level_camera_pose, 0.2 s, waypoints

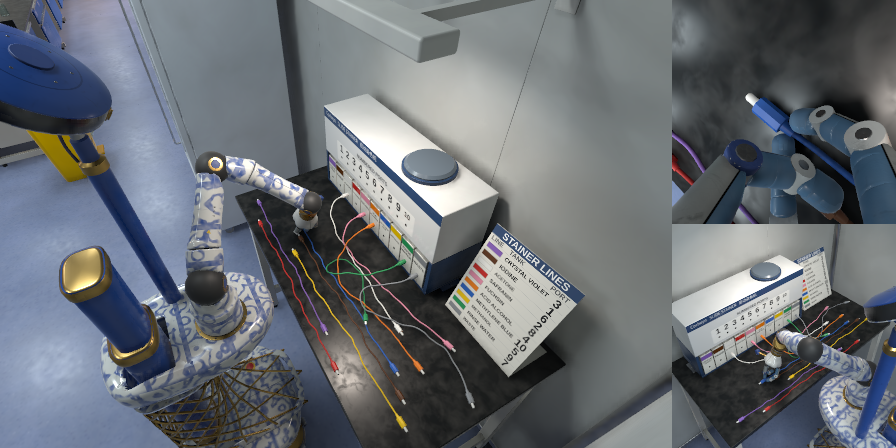R -167 1035 1038, -22 87 45, 40 50 -77, 21, tips 0 28 102, 12 7 146, -12 6 147. Base. Camera 1892, -2 70 71, 100 3 0
R458759510478587545540550423021t500500500i500500500m500500500 B500500500

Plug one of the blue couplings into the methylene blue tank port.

R458760510478587545540550423021
